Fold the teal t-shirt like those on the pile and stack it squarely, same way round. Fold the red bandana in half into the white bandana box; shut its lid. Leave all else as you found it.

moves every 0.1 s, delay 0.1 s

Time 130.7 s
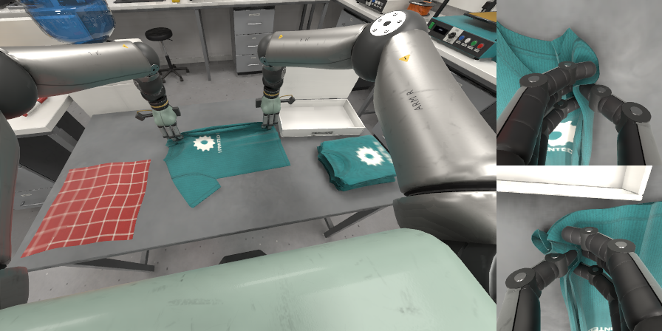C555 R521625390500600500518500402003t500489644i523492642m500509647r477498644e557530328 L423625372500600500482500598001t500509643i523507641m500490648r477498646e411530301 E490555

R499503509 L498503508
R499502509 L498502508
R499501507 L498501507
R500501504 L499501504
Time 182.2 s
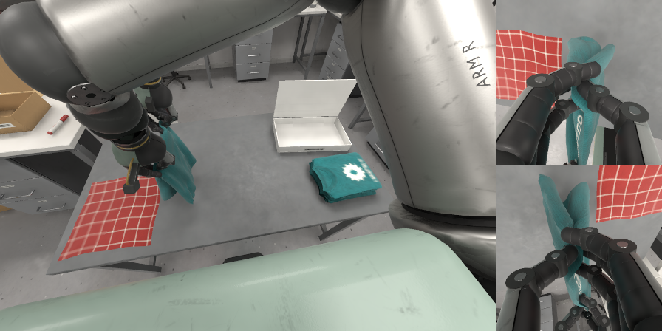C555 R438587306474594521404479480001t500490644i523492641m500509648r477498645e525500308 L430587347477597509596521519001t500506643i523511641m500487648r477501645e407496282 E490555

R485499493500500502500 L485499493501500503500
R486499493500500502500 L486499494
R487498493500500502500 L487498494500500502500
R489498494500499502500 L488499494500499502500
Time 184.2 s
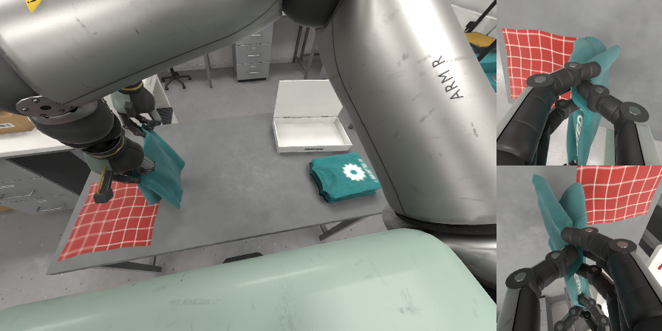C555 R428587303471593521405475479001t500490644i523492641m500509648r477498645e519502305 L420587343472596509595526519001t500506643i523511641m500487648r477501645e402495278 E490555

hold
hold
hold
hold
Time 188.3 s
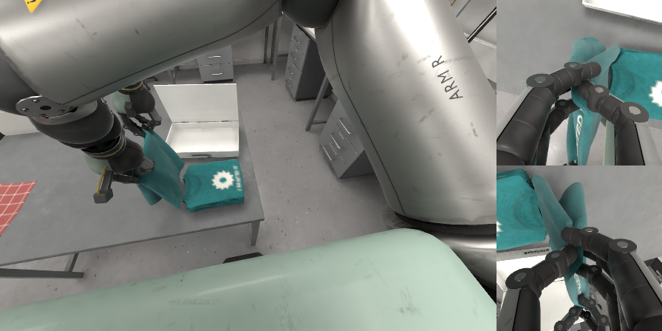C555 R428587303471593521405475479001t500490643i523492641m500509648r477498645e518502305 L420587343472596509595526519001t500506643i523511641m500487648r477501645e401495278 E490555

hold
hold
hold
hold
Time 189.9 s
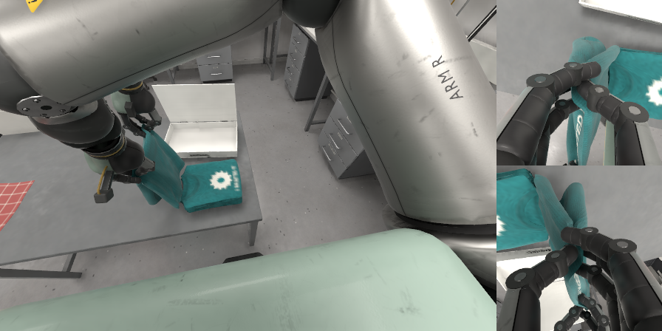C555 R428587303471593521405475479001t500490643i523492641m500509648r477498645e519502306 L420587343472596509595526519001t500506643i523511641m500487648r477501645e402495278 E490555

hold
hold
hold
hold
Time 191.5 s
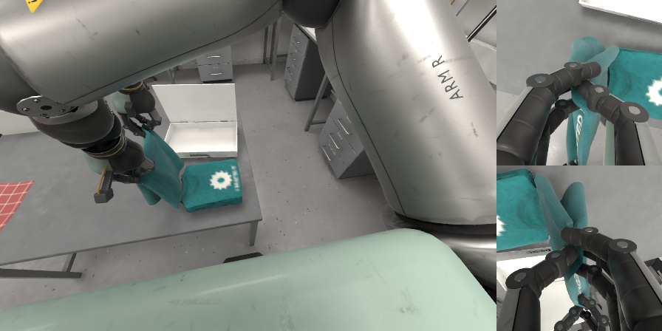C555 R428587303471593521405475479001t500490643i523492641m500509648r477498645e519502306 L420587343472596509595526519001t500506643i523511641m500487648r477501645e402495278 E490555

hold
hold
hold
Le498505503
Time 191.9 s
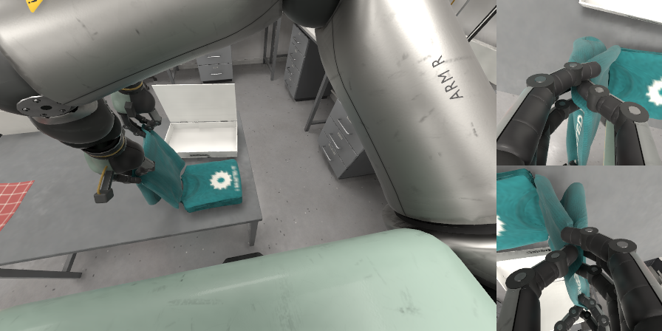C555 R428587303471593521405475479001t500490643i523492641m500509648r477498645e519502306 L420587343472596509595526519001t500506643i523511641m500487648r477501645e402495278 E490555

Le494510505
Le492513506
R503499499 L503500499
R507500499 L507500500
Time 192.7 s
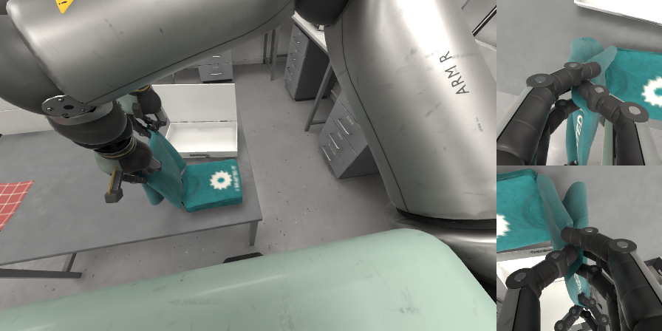C555 R433588303470593521406474479001t500490643i523492641m500509648r477498645e523502308 L425588343472595510595526519001t500506643i523511641m500487648r477501645e403497281 E490555

R514504500 L514504501501500501500
R515504501500500501500 L514505501
R516504500 L515504501
R516504500 L516504501
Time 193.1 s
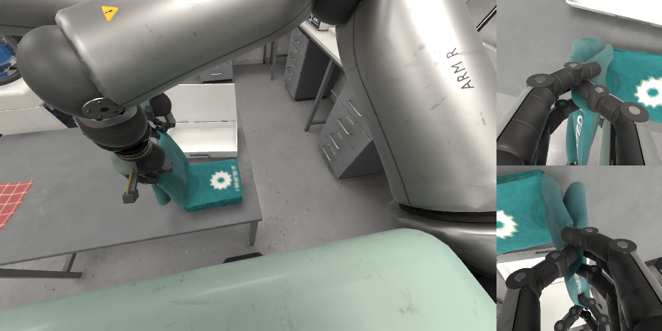C555 R439590304469593521406473479001t500490643i523492641m500509648r477498645e528503311 L431590344471595510594527519001t500506643i523511641m500487648r477501645e407498284 E490555

R516506501500500501500 L517506501500500501500
R517507501 L516508502
R518508501 L516509502500500501500
R517509501499500501500 L516509502500500501500
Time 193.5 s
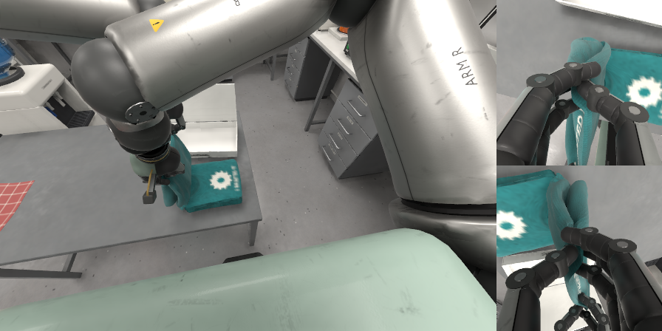C555 R445593305468593521406472479001t500490643i523492641m500509648r477498646e534505315 L437594345470595510594528519001t500506643i523511641m500487648r477500645e412500288 E490555

R517511502e515505508 L517511502500500501500
R517512502500500501500 L517512502500500501500
R517512501 L517513502500500501500
R517514501500500501500 L517513502501500502500
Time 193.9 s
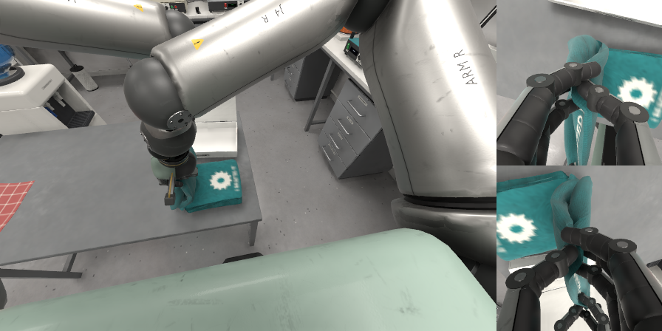C555 R452599306467592520407471479001t500490643i523492641m500509648r477498646e540507318 L444599347468594509594530519001t500506643i523511641m500487648r477500645e419503293 E490555

R516514501500500502500 L516513502
R517514501 L516513502500500501500
R517514501500500501500 L516514502
R516514501499500501500 L515515501500500501500
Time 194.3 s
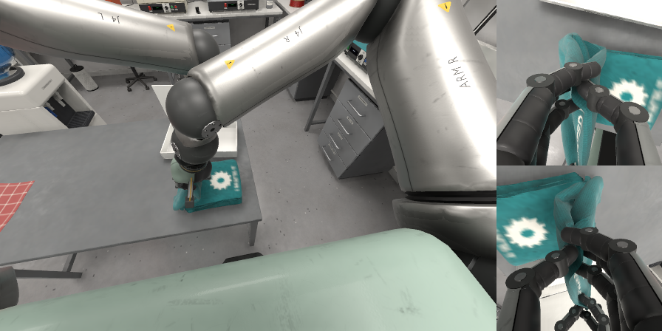C555 R459606307464591520407468479001t500490643i523492641m500509648r477498646e546512322 L451606348466594510593531519001t500506643i523511641m500487648r477500645e426507297 E490555

R516515501499500501500 L515516502500500502500
R515516501500500501500 L515516502
R515516501500500501500 L515515502500499501500
R515516501500500501500e515511505 L514515501500499501500
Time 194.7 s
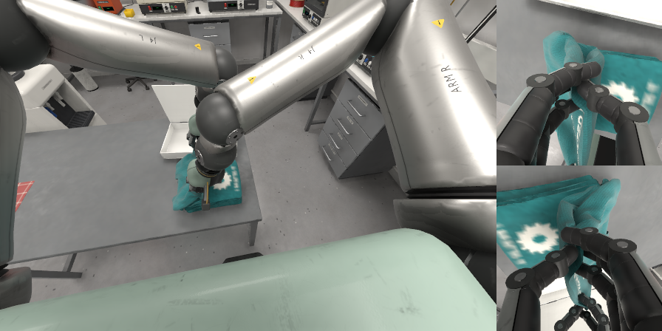C555 R466613309463591519408467479001t500490643i523492641m500509648r477498646e552517325 L458613349464593509592534519001t500506643i523511641m500487648r477500645e434512301 E490555

R515516501500500501500e516512505 L514516501500500501500
R515515501500500502500e517514505 L514516502
R514515501e517514505 L514514502501500501500
R514515501500500501500e516514504 L514515502501500502500
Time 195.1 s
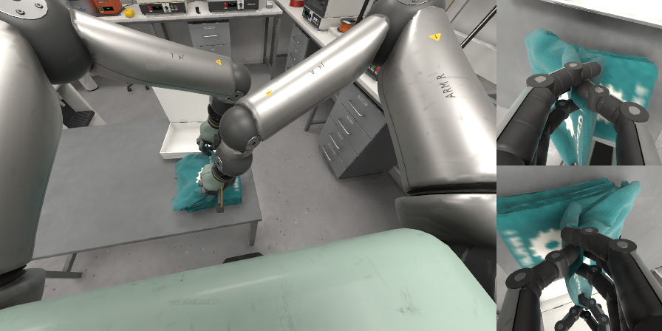C555 R472620310461590519409465479001t500490643i523492641m500509648r477498646e559522327 L464620350463592509592535519001t500506643i523511641m500487648r477500645e441518304 E490555

R514515501500500501500e518515504 L513515501
R513514501e516513503 L513514501500500501500
R513514501500500501500 L512514502
R512513501 L511513502500500501500
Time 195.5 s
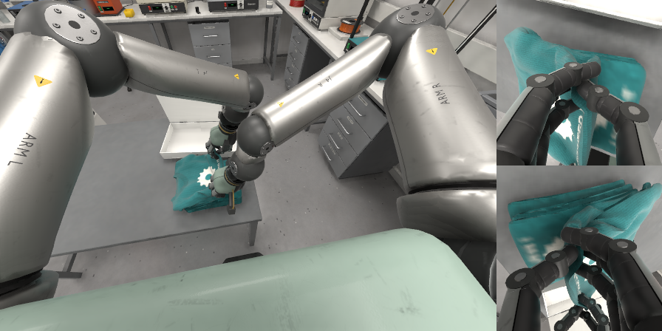C555 R478626311459589519409463479001t500490643i523492641m500509648r477498646e566528328 L469626351461592509591537519001t500506643i523511641m500487648r477500645e448523306 E490555

R512513500500500501500 L512513501
R512513501 L512512501500500501500
R512512500499500501500 L511511501
R511510501 L511510501
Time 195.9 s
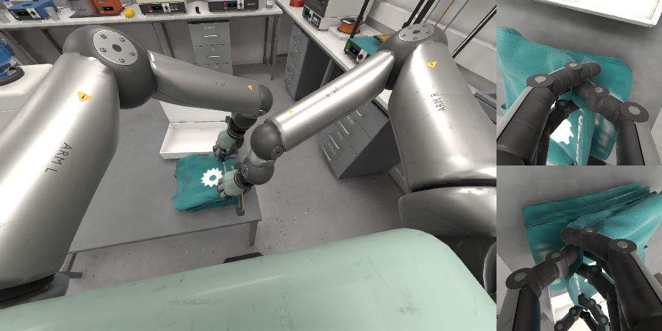C555 R483632312458589518410462479001t500490643i523492641m500509648r477498646e573534328 L475632352459591508590539519001t500506643i523511641m500487648r477500645e455529306 E490555

R511509500500500501500 L511509501
R510507501 L510507501500500501500
R510506501 L510506501
R510506500500500500500 L509506501
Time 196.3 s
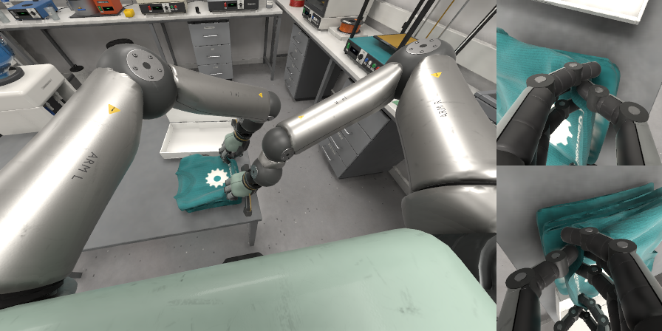C555 R487636313457588518410461479001t500490643i523492641m500509648r477498646e580538327 L479636353458591508590540519001t500506643i523511641m500487648r477500645e462533306 E490555

R509506500500500501500 L508506501
R508505501 L508505501501500501500
R507503500 L506503501
L503501500500500500500
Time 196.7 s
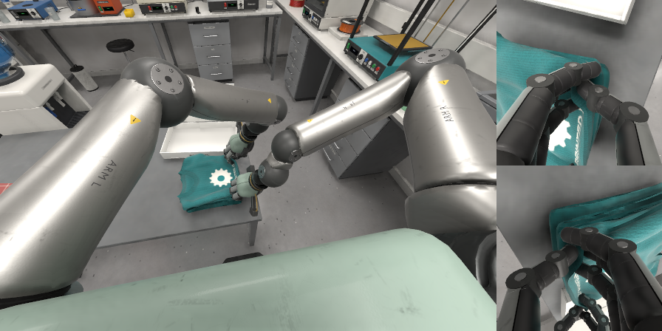C555 R491638314456588518411460479002t500490643i523492641m500509648r477498646e585541326 L483638354457590508589541519001t500506643i523511641m500487648r477499646e467536305 E490555

L500501499
hold
R500500499
Rm500482492e499496500 L500500499
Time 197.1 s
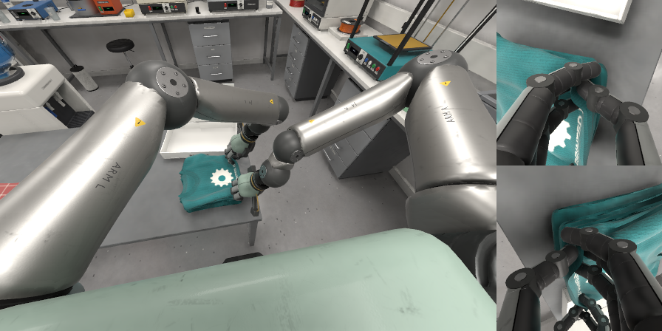C555 R491638314456588518411460479002t500490643i523492641m500509648r477498646e586541326 L483638354457590508589541519001t500506643i523511641m500487648r477499646e467537305 E490555

Rt500513493i500507502m500490494r500498497 Lt500490493i500492502m500513494r500503497
Rt500495499i500520505m500506498r500514500 Lt500508500i500478505m500497497r500486500
Rt500481502i500533506m500513499r500526501 Lt500523502i500467505m500486498r500476501
Rt500477502i500526503m500517499 Lt500526503i500467504m500483499r500479501
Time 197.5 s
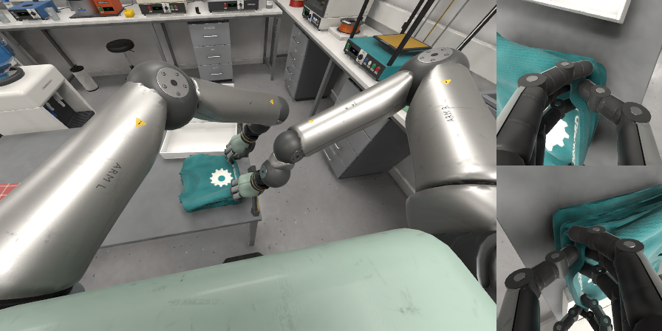C555 R491638314456588518411460479011t500486643i523509645m500514646r477510646e585540326 L483638354458590508589540519012t500513643i523494645m500483646r477488646e467537305 E490555

R499499499500500500500t500481502i500518501m500517500r500519501 Lt500523502i500477502m500484500r500479501
Rt500490500i500511500m500510500r500511500 Lt500511501m500493500r500489500
Rt500496500 Lt500503500m500498500r500495500
Rt500499500 Lm500501500
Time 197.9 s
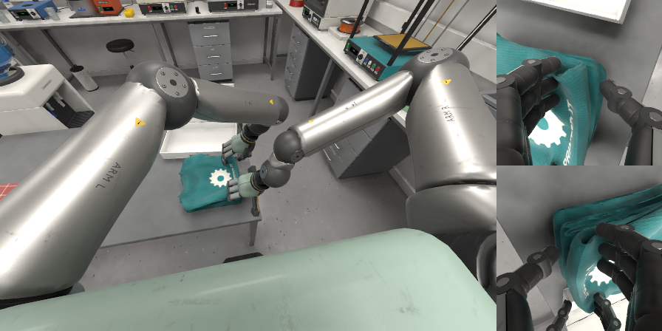C555 R491638314456588518411460479043t500468645i523528647m500529646r477529647e585540326 L483638354458590508589540519045t500532645i523471647m500469646r477470647e467537305 E490555

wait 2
L499499499
hold
R500499499 L500499499
R500498499 L500498499
hold
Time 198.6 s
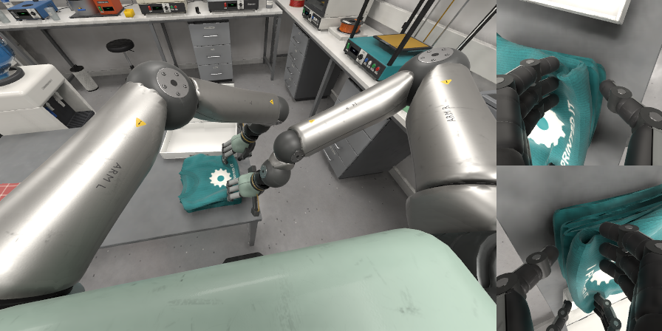C555 R492638314456588518411460479044t500468645i523529647m500529646r477530647e586540326 L483638354458590508589540519044t500532645i523471647m500470646r477470647e467537305 E490555

R500498498
R500498498 L499498499
R500498499
R500497499 L500497499
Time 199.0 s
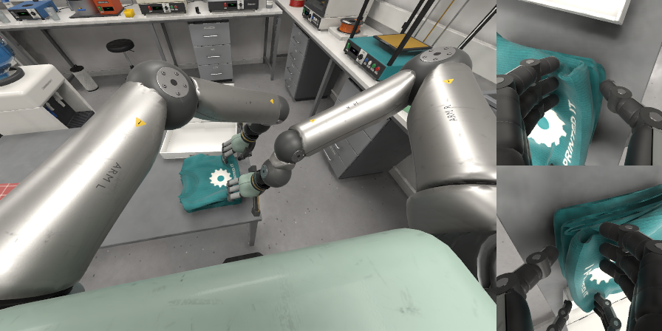C555 R492638314456588518411460479044t500468645i523529647m500529646r477530647e586540326 L483638355458590508589540519044t500532645i523471647m500470646r477470647e467537305 E490555

R500496499 L500496499
R500493499500500498500 L499493499500500498500
R500490498500500497500 L498490499500500497500
R499488497500500497500 L497487500500500497500
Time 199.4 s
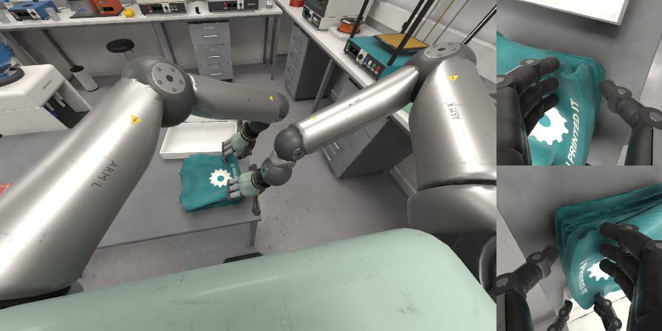C555 R492635314458589518410462479044t500468645i523529647m500529646r477530647e584537326 L483635355460591508590538519044t500532645i523471647m500470646r477470647e465534305 E490555

R500487498500500496500 L498486500500500496500
R502486498499500495500 L499486500500500496500
R502485498499501495500 L498485500499500496500
R502485498500501495500 L496485500499500495500
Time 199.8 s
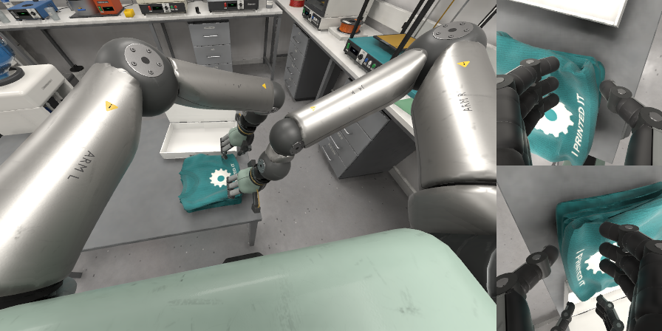C555 R493629313464592517408467480044t500468645i523529647m500529646r477530647e581529325 L483629355465593508592533519044t500532645i523471647m500470646r477470647e460529305 E490555

R502484498500500495500 L494484500500500494500
R502483498499500495500 L492483500500500494500
R503482498499501494500 L491482500499500494500e480484498
R503481498499501493500 L489481500499500494500e480480495
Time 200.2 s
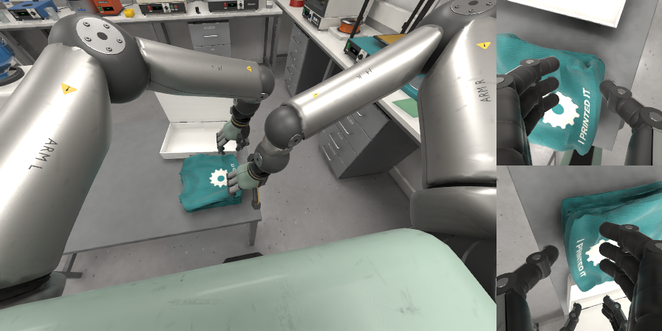C555 R495622313471594516405474480044t500468645i523529647m500529646r477530647e577521324 L481622356473596507595525519044t500532645i523471647m500470646r477470647e451523305 E490555

R504481498499500493500 L487481499500500493500e477481495
R504480498499500492500e490477492 L486480499500500493500e472484496
R504479498499501492500 L486479500499500493500
R502486498499501495500 L490486500499500495500
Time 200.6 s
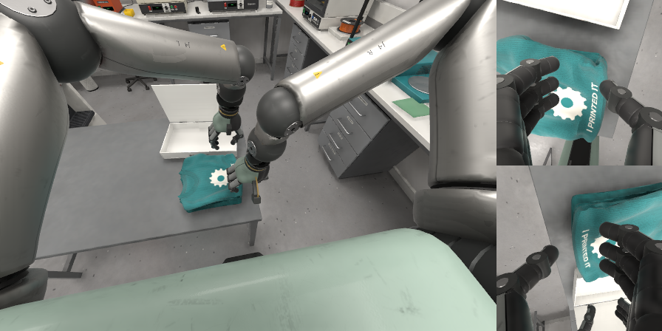C555 R498614312482597515403485481044t500468645i523529647m500529646r477530647e573511321 L475614356483598507597516518044t500532645i523471647m500470646r477470647e439515303 E490555

R500495498
hold
hold
hold
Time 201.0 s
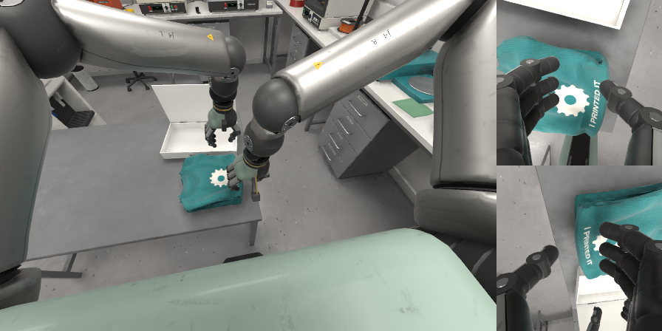C555 R498613312483597515403486482044t500468645i523529647m500529646r477530647e573510320 L475613356485599506597514518044t500532645i523471647m500470646r477470647e437514302 E490555

L499499498
hold
R499500499 L499499498
R499500499
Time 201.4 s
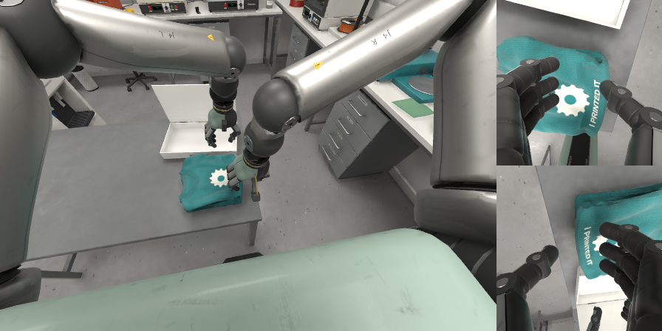C555 R498613312483597515403486482044t500468645i523529647m500529646r477530647e573510320 L475613356485599506597514518044t500532645i523471647m500470646r477470647e437514302 E490555

L499499499
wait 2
R502499500500495498500 L495499501500495499500t500503500i500496500m500497500r500497500
R505499502501490497500t500504500i500498500m500498500r500498500 L491499504500490498500t500506500i500493500m500494500r500494500
R507499504501488497500t500501500i500499500m500499500r500499500 L489500506501488498500t500510500i500490500m500491500r500491500
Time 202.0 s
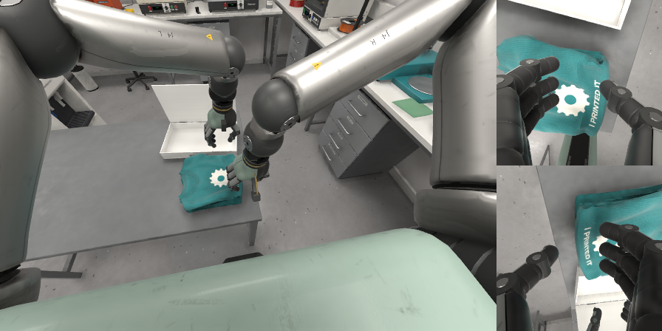C555 R498613312484598514404488477044t500468645i523529647m500529646r477530647e573510320 L473612357485599505596513523046t500533645i523469647m500469646r477469647e436515302 E490555

R507499504501486496500t500502500i500499500m500499500r500499500 L488500506501487498500t500511500i500489500m500489500r500489500
R508499504501485496500t500500501 L487500506500485497500t500512500i500488500m500488500r500488500
R508499505500485496500t500500501 L485500507500484497500t500512500i500488500m500488500r500488500
R509499505500484495500t500499500e505499498 L485501507501483497500t500512500i500489500m500489500r500489500
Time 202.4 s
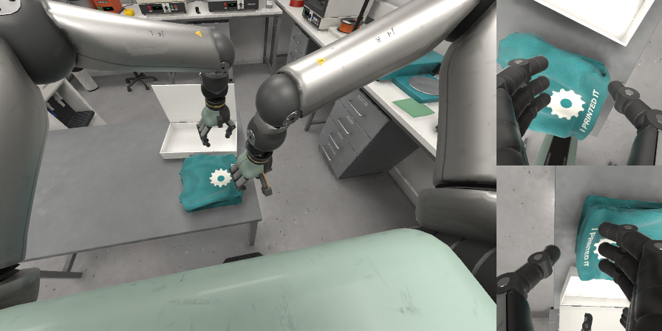C555 R502613315487598512410493457041t500470645i523528647m500528646r477529647e577510319 L468613360488599503590509543071t500544645i523456647m500456647r477456647e432517303 E490555

R509500505501483495500t500500499e503496497 L485502507501483497500
R509500505501482495500 L485502507501483497500
R509499505501482495500 L484502508501482498500
R510499505500482496500 L484503508501481498500
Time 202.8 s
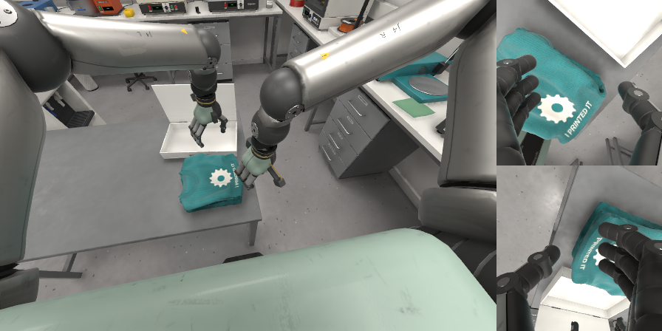C555 R506613318491599510425500434041t500470645i523528647m500528646r477529647e579509318 L462614364492600502575505565089t500554645i523447647m500447647r477448647e427521304 E490555

R510499506500482496500 L485504508500482497500
R510499506500482496500 L485504508501482497500
R509499505500482496500 L485505507501482497500
R509499505500483496500e501496498 L485505507501482498500
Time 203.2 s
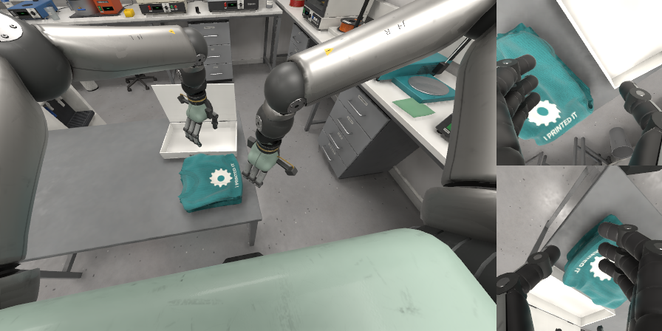C555 R511613320494600508446504416041t500470645i523528647m500528646r477529647e581509317 L455616368495600501555502584089t500554645i523447647m500447647r477447647e423525304 E490555

R509499505500483496500 L486505507500483498500
R508499505500483497500 L487506506500483498500e500508502
R508500505500484497500 L488506505501484498500e501504502
R508499505500486498500 L489506505501485499500
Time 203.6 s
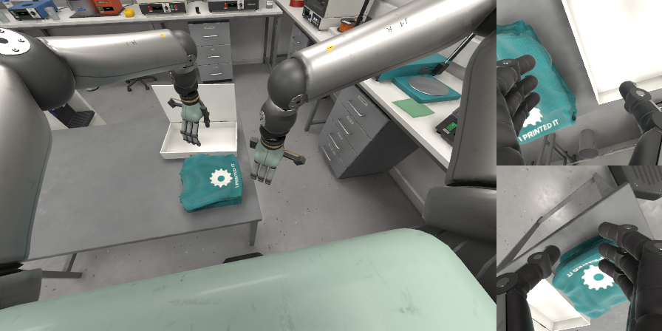C555 R515613323497600507469506405041t500470645i523528647m500528646r477529647e583507316 L449619371498600500531501595089t500554645i523447647m500447647r477447647e422527304 E490555

R507499504499487498500 L490506504500486499500
R506499504499487498500 L491507503500487499500
R505499504499488498500 L492507503500488499500
R505499504499489499500 L493508503500489500500
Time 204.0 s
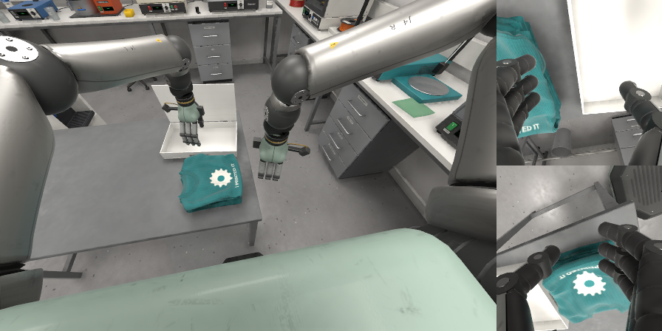C555 R518613325499600505489505401041t500470645i523528647m500528646r477529647e584507315 L445622373500600500511500599089t500554645i523447647m500447647r477447647e421531305 E490555

R505499503499490499500 L494509502500490500500
R504499502499491499500 L495509501500491500500
R503499502499492499500 L495510501500492500500
R503500502498493500500 L495510501500493500500
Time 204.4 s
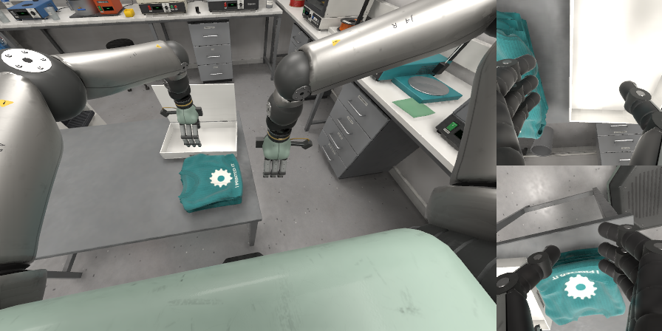C555 R520613327500600503504503400041t500470645i523528647m500528646r477529647e586508315 L443626375500600500496500600089t500554645i523447647m500447647r477447647e422535306 E490555

R503500502498494500500 L496510500501494500500
R502499502499494500500 L497510500501494500500
R501499501499495500500 L497509500500495500500
R501499500499496500500 L498508500500496500500
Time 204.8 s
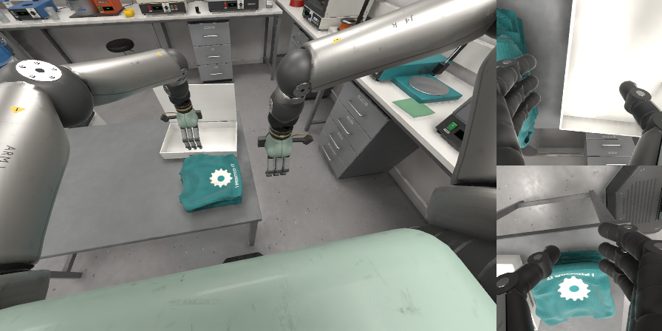C555 R521613329499600501514501401041t500470645i523528647m500528646r477529647e587508315 L441631376500600500486500599089t500554645i523447647m500447647r477447647e422539306 E490555

R502499500499497499500 L499507499500497500500
R501499500500498499500
L499500498
hold
